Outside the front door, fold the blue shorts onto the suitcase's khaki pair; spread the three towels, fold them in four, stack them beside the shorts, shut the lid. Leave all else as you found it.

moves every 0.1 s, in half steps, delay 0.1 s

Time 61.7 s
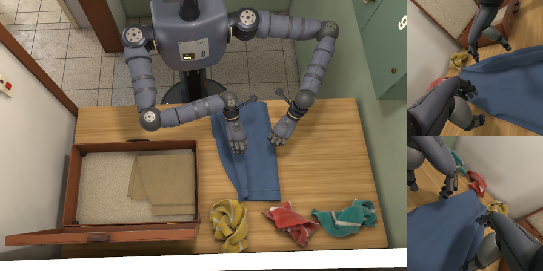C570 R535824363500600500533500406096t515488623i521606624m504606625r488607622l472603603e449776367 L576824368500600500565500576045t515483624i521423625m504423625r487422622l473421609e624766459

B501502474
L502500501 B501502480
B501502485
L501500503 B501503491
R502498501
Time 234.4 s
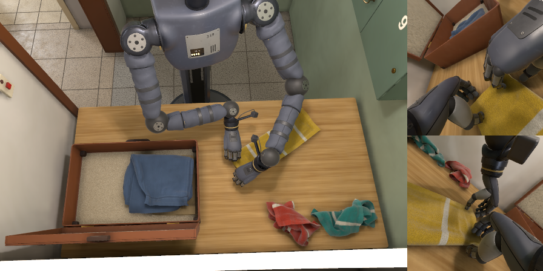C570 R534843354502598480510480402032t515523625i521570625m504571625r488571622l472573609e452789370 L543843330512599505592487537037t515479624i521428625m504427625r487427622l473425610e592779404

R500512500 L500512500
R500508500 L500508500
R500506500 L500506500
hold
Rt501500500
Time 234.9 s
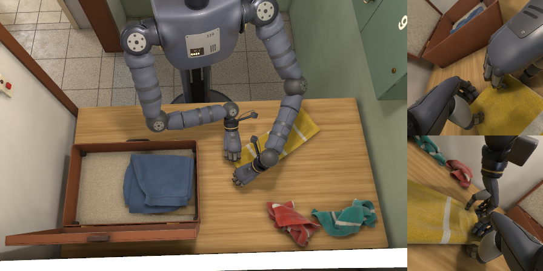C570 R534845354502598480510480402031t514524625i521570625m504571625r488571622l472573609e452789371 L543845330512599504592487537037t515479624i521428625m504427625r487427622l473425610e591780404

Lt501500500
Li500499500
Rt501505500i500496500m500495500r500495500l500496500 Lt501495500i500503500m500504500r500505500l500503500
R499506497491500499500i500495500 L504504501t500495500m500505500r500506500
R501506496484500499500t501505500i500495500m500495500r500494500l500495500 L506502502501500498500m500505500l500503500
R499506494484500499500t501505500i500495500m500494500r500494500l500495500 L508502503502500497500t500496500i500504500m500505500r500506500l500504500
R500506493486500500500i500495500r500494500l500494500 L506502502502500497500t500496500m500505500r500506500l500505500
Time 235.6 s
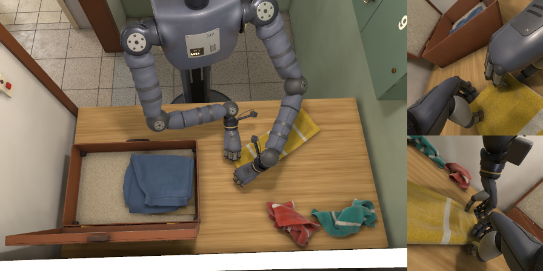C570 R535845354503597474510474404022t515529624i521565625m504566626r488565622l472568610e453790371 L544845330512599505592487537029t515475624i521431625m504432625r487433622l473428610e591780404

R498506492488502499500t500503500i500495500m500494500r500494500l500494500e507498500 L507502500502500494500t500496500i500504500m500505500r500506500
R498506492491502499500t500503500i500495500m500494500r500494500l500494500 L507502500503500492500t500496500i500504500m500505500r500506500l500506500
R498504492493500500500t500503500i500495500m500494500r500494500l500494500 L506504502503500492500t500496500m500505500r500506500l500506500
R498502492t500503500i500495500m500494499r500494500l501494500 L506504502503500492500t500496500i500504500m500505500r500506500l500506499
R500502490t500503500i500494500m500494499r500494500l501494500 L506502502504500491500t500496500i500504500m500505500r500506500l500506499
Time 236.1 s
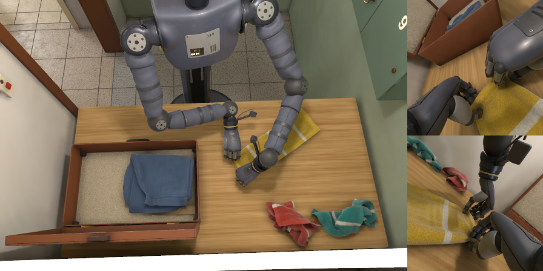C570 R535845352504594466510466407008t515534624i521558626m504557626r488556622l472559610e454790372 L545845330518598507591481537017t515469624i521436625m504439625r487442622l472437610e592779403

R501500491t500504501i500494500m500494500r500494500l500494500 L506502502506500487500t500496500m500505500r500506500l500506500
R499500494t500504500i500494499m500495500r500494499l500494500 L503504502506500487500t500496500i500504500m500505500r501506499
Rt500506499i500493498m500494499l500495499 L502502501505500489500t500496500i500504500m500506499r501506499l500505500
R499502497t501511497i500493498m500495498 L504502501503500492500t500495500m500506499l500506500
Rt503528488i498484493m501491495r500499500 L504502501t500494500i500504500m500506499l500506500
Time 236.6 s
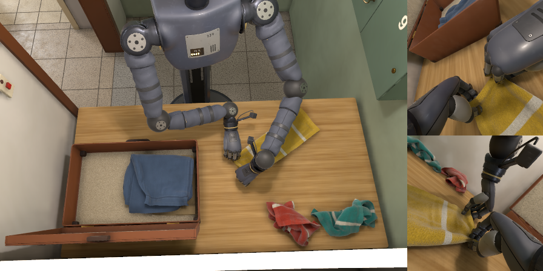C570 R535845351504594466510466407003t515535625i521553626m504553627r488548622l472550609e454789371 L547845331528595511588470536006t515465625i521441625m504446626r488451621l472445609e590777401

Rt506543477i497476488m501487492 Lt500493499i500505500m500506499l500505500
Rt507547472i498473486m501485491 Lt500497499m500506499
Li500507500m500505499
Li500507499
Li500508498
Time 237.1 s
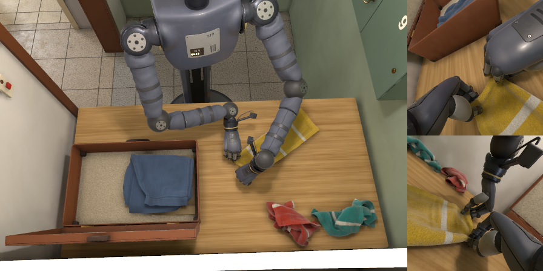C570 R535845350504594466510466407000t515537625i521553626m505553626r487548622l472549609e454789371 L547845331529595511588469536003t515466626i521445627m504451626r488453621l472451609e590777400

Lt501486496i499508497m501504498
Lt503469487i498515493m501509495
Lt506455476i497523488m502513492
Lt507452472i497526486m502515491
R500498500 L500498500
R500494500 L500494500
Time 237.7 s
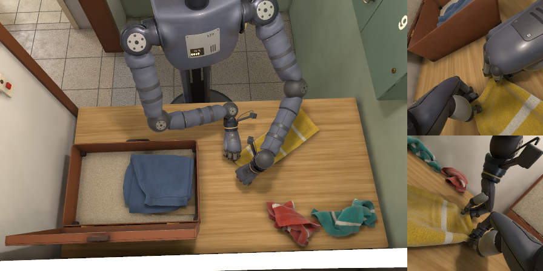C570 R535845350504594466510466407000t515537625i521553626m505553626r487548622l472549609e454789371 L547845331529595511588469536000t514464625i521448626m503451626r488453621l472451609e590777400

R500490500 L501488498
R500484500 L500482500
R502478501 L502478501
R503476502 L505476503499500502500
R507472504503502499500 L508472506497502508500
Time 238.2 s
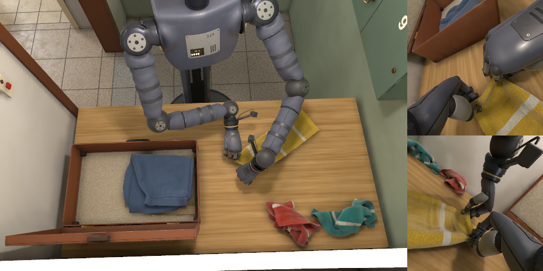C570 R535841351504594466510466407000t515537625i521553626m505553626r487548622l472549609e454789370 L547841331528595511588469536000t514463625i521448626m503451626r488453621l472451609e592776401

R512466508504504501500 L512468508498502511500e529488515
R513462509 L514466507497502512500
R513462509503504499500e517490492 L516466508495502511500
R512462508504504501500 L515466510495502511500
R512462508 L513464509497502512500
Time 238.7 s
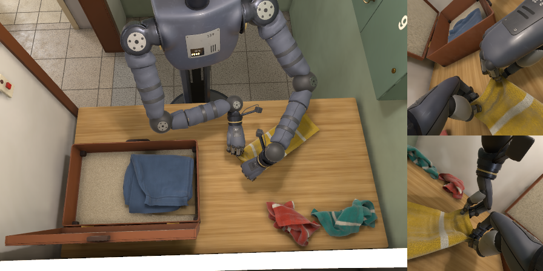C570 R538831353503595469507468405000t515537625i521553626m505553626r487548622l472549609e457787369 L550833333519598507591480535000t514463625i521448626m503451626r488453621l472451609e599774405

R512462508503502499500 L513464509497502512500
R512462511504504501500 L515464510497500512500
R512460511504504501500 L515464510497502512500
R512462511 L516464508495502511500
R512462508503504499500e523488494 L516466508496502509500
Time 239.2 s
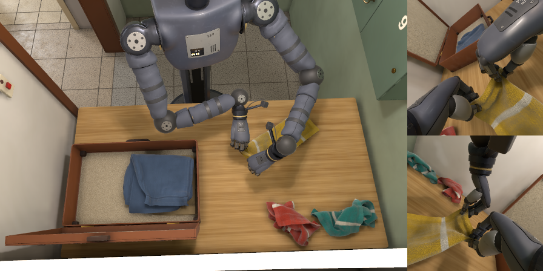C570 R541821355501596472504472404000t515537625i521553626m505553626r487548622l472549609e462786369 L554823336508600503594491534000t514462624i522447626m503451626r488453621l472451609e605772411

R512464508504504501500 L513466509498502511500
R510470507 L513472506498502511500
R506478506502502501500 L509480504497500508500
R502488504 L503490502
hold
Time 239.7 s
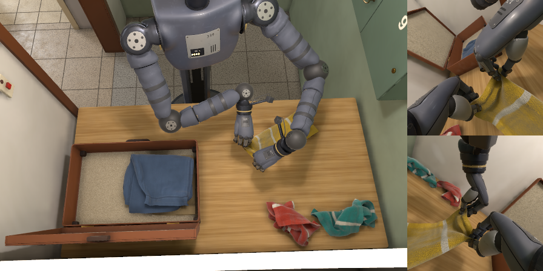C570 R544813357500596474502474404000t515537625i521552626m505553627r487548622l472549609e467783368 L557816337500600500594500534000t514462624i522447626m503451626r488453621l472451609e610770415

hold
hold
R496492495500498500500 L499490497500498500500
R491480492500494500500 L497480493500494500500
R487468487499490502500 L495470489501488503500
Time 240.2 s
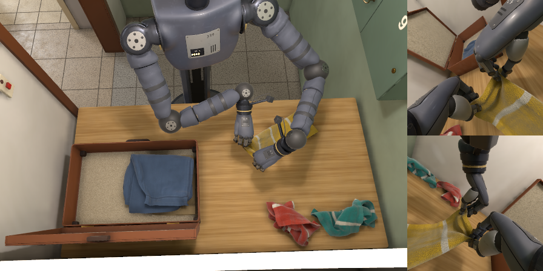C570 R543812356501596474503474404000t515537625i521552626m505553626r487548622l472549609e467783368 L556814337500600500594500535000t514462624i522447626m503451626r488453621l472451609e610770415

R485460483498488503500 L495462487501486503500
R485458480498486503500 L496458485501484503500
R485458480498486503500e476474467 L494458484499484502500
R485458480498486503500 L493458486499484502500
R483456479498486503500 L493458486501484503500
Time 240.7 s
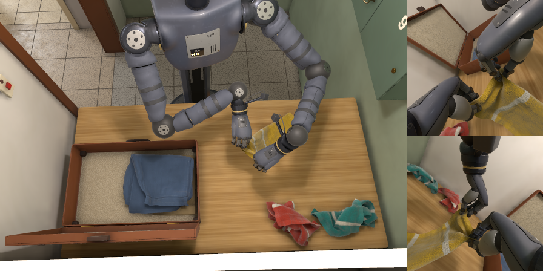C570 R540801351502596472516472405000t515537625i521553626m505553627r487548622l472549609e461778361 L555804333498600500588502548000t514462624i522447626m503451626r488453621l472451609e611768414

R483458479498486503500 L495460487501482503500
R483458479498486503500 L495460487501482503500
R483458479499486502500 L495460487501482503500t507455473i497528486
R484458477497486501500 L493460488501482503500
R482460476496486502500e471468475 L493460488499484502500
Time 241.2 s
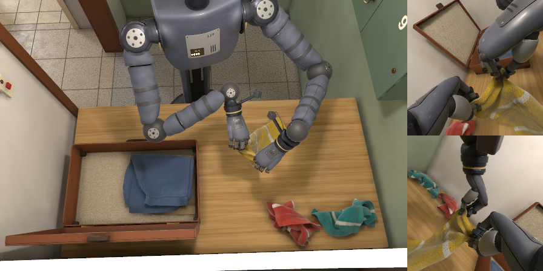C570 R536790345503595470529471409000t516538625i521553626m505553627r487548622l472549609e454772354 L553793330495600500579504562000t514461624i521447626m503451626r488453621l472451609e611765411

R482460476498486503500 L495460487499484502500t508454472
R482460476498486503500 L493462488501482503500i497528485
R482460476498486503500 L493462488501482503500
R482460473498486503500 L495462489501482503500
R482462473498484503500 L495464489501482503500
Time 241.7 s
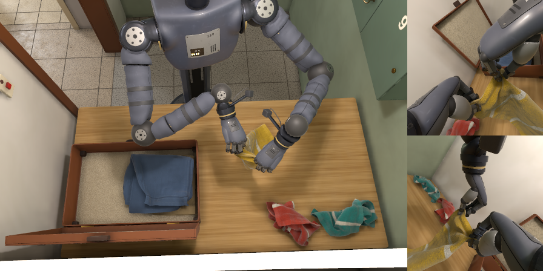C570 R531779339505595468542469415000t516538625i521553626m505553627r487548622l472549609e446764348 L551782326493600499567506574000t514461624i522448626m503451626r488453621l472451609e611762408

R482462473498484503500 L492464490499482502500
R483462472496486502500 L492464490499482502500
R481462470496486502500e461466486 L492464490501482503500
R482464469498484503500 L491464492501480503500e500482486
R482464469498484503500 L491466492501480503500
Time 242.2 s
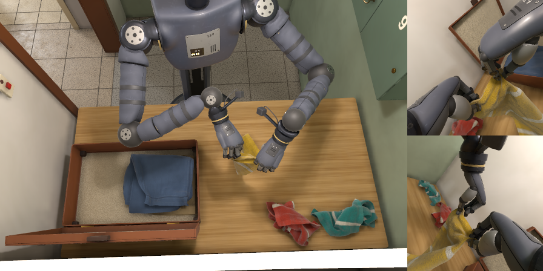C570 R527769331507594466555468423000t516538625i521553626m505553627r487547622l472549609e437757344 L549773324491600497553507584000t514461624i522448626m503451626r488453621l472451609e610759404

R482464466498484503500 L493466493501480503500
R482464466498484503500 L491466492501480503500
R482466466498484503500 L491466492499480502500
R483466464496484502500 L488468492499480502500
R484468463496484502500 L488468492501480503500
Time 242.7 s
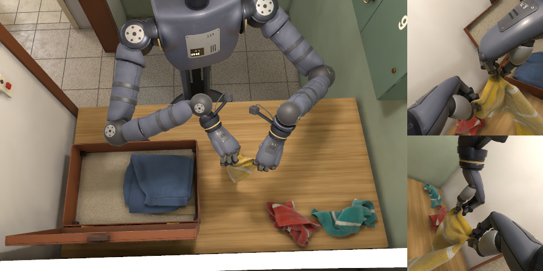C570 R523759322510593466567468433000t516538624i521553626m505553627r488547622l472549609e427749343 L546763321489599495536509593000t514461624i522447626m503451626r488453621l472451609e608755399

R484468463498484503500 L487468491501478503500
R484468463498482503500 L488468489501478503500
R482470462497482505500 L485472490502478501500
R484470463495482504500 L485472490502478501500
R484472463496482502500 L485472490501478503500
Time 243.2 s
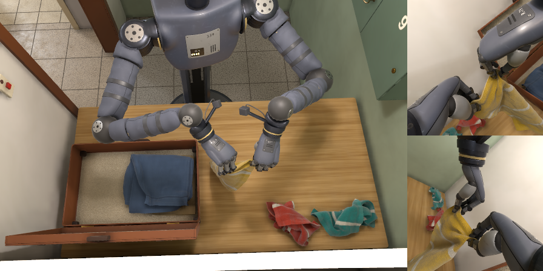C570 R519751313513593465579469447000t517538624i521553626m505553627r488547622l472549609e419743343 L542755318487599493516509598000t514460624i522447626m503451626r488453621l472451609e604751393

R485474461496482502500 L483474489501478503500
R485474461497482505500 L483476489501478503500
R486478464497484505500 L485478487501478503500
R486480464496484502500 L485480487501478503500
R486482464496482502500 L483482486502478501500
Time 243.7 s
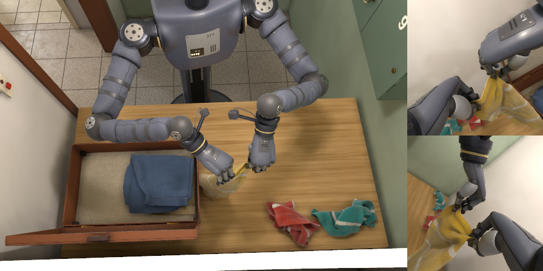C570 R516744304516592464587470462000t517538624i521553626m505553627r488547622l472549609e415738343 L537747314485598490495509599000t514460624i522447626m503450626r488453621l472451609e598747386

R486482464497482505500 L482482488502478501500
R486484464497482505500 L482484488501478503500
R486488464497482505500 L483488486501478503500t507457473
R486490467495482504500 L484490484501478503500
R486490467496482502500 L482490483502476501500i496530485
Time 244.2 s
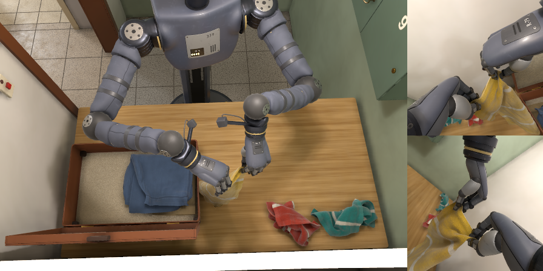C570 R513740296519592465594472479000t517539624i521554626m505553627r488547622l472549609e414735343 L532743310485598487474508596000t515459624i522446627m503450626r488453621l472451609e590743380

R486492467498484503500 L483492486502478501500e476472482
R489496473498488503500 L485494490502484501500e491468489
R493498481496490502500 L490496493502488501500t507457473e493476493
R496498488 Le493490496
L499502502500498500500
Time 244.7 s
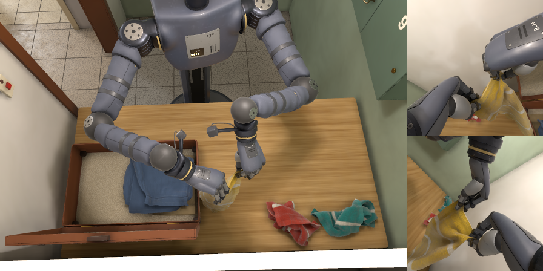C570 R511738290523591465596473493000t518539624i521554627m505553627r488547622l472549609e416734342 L528741306485598485458507591000t515458624i522446627m503450627r488453621l472451609e584736375

hold
L501502503
hold
hold
hold
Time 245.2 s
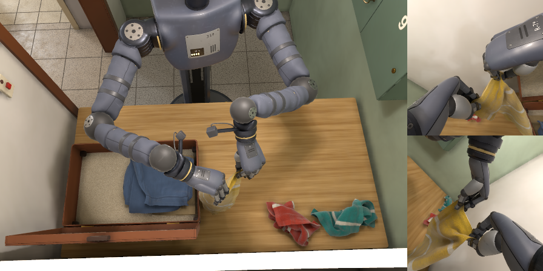C570 R511738290523591465596473493000t518539624i521554627m505553627r488547622l472549609e416734342 L528741306485598485458508590000t515458624i522445627m503450627r488453621l472451609e584736375

hold
hold
hold
hold
hold
